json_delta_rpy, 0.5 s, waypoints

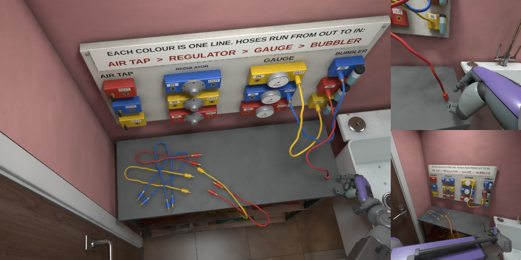R 511 -448 65, 43 39 -81, 81 -56 17, 9, tips 15 27 122, 15 68 123, 6 36 87, -8 31 78, -19 32 70. Base. Camera 327 128 1277, 38 -9 -92, -24 -97 0

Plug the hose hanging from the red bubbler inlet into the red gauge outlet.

{"arm": {"position": {"x": 29.1, "y": 15.6, "z": -30.2}, "rotation": {"roll": -3.3, "pitch": 3.2, "yaw": -1.1}, "thumb": {"thumb_x": 0.3, "thumb_y": -0.1, "thumb_z": -0.8}, "index": {"index_x": -0.5, "index_y": 0.4, "index_z": -0.2}, "middle": {"middle_x": 0.0, "middle_y": 0.0, "middle_z": 0.1}, "ring": {"ring_x": 0.0, "ring_y": -0.1, "ring_z": -0.3}, "little": {"little_x": 0.3, "little_y": 0.2, "little_z": 0.5}}}
